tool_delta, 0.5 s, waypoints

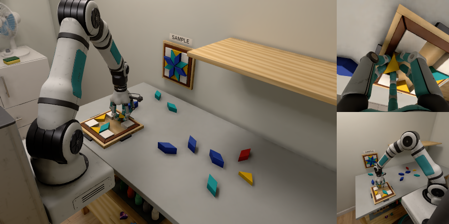R -202 686 1059, 0 100 1, -95 0 -32, 34, tips 0 -22 147, 24 -7 146, 16 20 147, -16 23 147, -23 -9 147. Base. Camera 722, 2 52 85, 100 -4 0

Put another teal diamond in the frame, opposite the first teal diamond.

R500500500500501501507t500495500i502498500m500502500r499501499l497499500 B500501500
